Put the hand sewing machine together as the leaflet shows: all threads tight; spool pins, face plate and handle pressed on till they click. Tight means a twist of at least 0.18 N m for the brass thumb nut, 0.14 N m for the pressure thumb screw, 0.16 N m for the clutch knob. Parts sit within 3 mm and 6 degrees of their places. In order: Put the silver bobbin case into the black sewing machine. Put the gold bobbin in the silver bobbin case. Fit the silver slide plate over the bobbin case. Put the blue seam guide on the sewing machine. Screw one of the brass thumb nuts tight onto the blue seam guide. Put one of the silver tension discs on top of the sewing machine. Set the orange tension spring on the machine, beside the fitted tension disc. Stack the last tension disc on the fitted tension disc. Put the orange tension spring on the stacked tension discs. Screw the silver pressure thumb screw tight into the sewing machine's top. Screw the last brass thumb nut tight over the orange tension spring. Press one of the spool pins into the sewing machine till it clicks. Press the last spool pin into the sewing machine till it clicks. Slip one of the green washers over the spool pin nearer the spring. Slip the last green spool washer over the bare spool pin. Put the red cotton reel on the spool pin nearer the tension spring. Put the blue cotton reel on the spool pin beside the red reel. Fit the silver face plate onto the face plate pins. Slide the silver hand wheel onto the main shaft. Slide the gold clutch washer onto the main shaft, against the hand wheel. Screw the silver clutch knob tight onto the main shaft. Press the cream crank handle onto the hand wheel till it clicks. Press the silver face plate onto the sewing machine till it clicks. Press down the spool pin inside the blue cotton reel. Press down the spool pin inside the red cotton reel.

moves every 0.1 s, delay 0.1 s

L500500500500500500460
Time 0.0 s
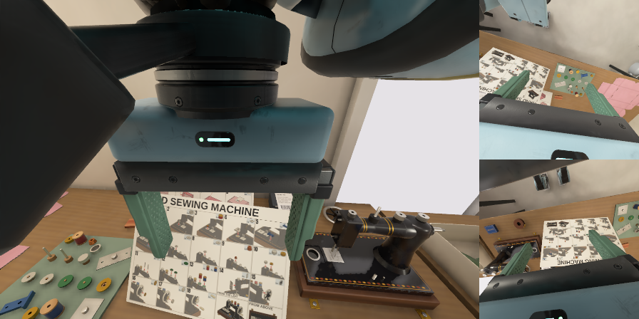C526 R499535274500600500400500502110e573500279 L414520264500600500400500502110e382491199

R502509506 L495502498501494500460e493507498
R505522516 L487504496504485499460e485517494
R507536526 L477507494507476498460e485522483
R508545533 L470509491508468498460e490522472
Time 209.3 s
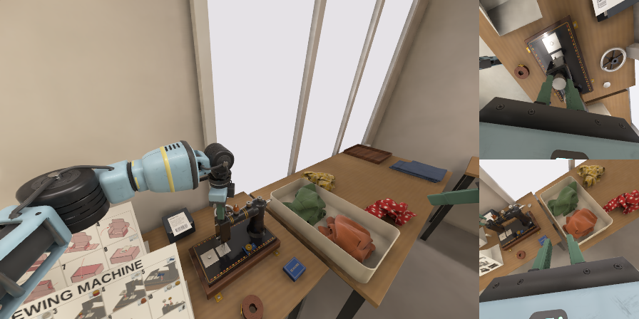C526 R605555314485573566597500522030e648553220 L487604351498600500527500596025e424549308

L500502500500552500500
L500502500500552500500
L500502500500553500500
L500502500500553500500
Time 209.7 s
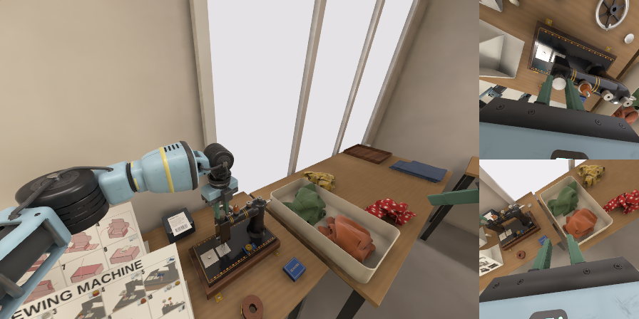C526 R605555314485573566597500522030e648553220 L487604351499600501587501549025e423550308

L500502500500553500500
L500502500500553500500
L500502500500553500500
L500502500500553500500
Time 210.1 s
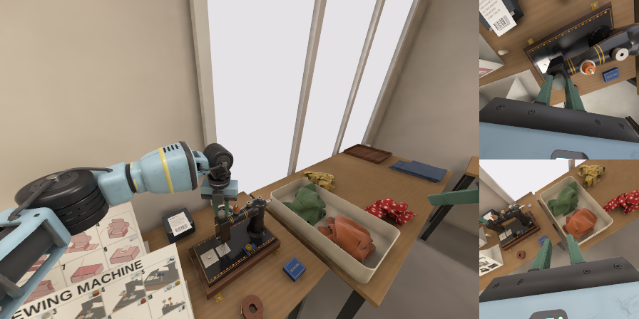C526 R605555314485573566597500522030e648553220 L487604351499600501596501472025e423550307

L500502500500553500500
L500502500500553500500
L500502500500553500500
L500502500500552500500
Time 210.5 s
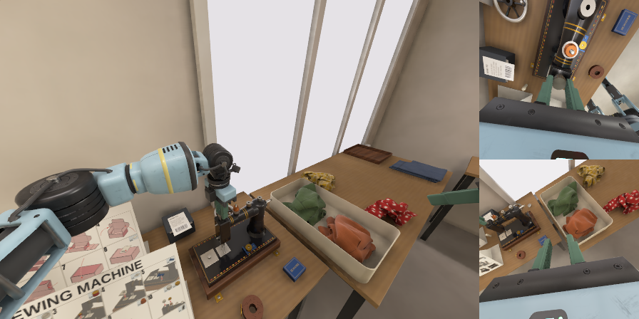C526 R605555314485573566597500522030e648553220 L487604351500600501547501412025e423551307

L500502500500553500500e501498500
L500502500500553500500
L500502500500553500500
L500502500500552500500
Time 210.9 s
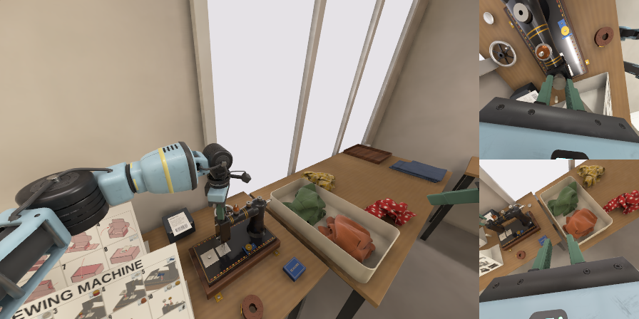C526 R605555314485573566597500522030e648553220 L487605351500600500479500402025e423550308

L500502500500552500500
L500502500500553500500
L500502500500553500500
L500502500500553500500
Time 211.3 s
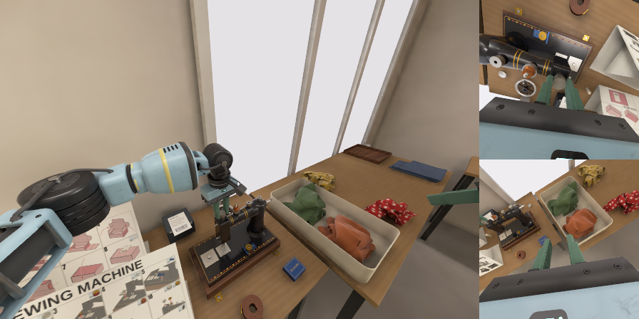C526 R605555314485573566597500522030e648553220 L487605351500600499411500455025e423551308

L500502500500553500500
L500502500500553500500
L500502500500552500500
L500502500500552500500
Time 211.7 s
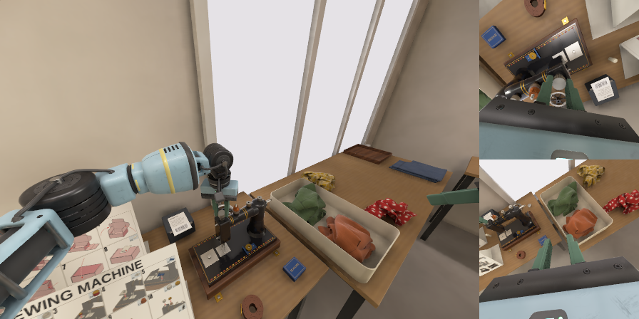C526 R605555314485573566597500522030e648553220 L487605351499600499403499523025e424551308

L500502500500549500510
L500502500500530500507
L500502500500511500500
hold
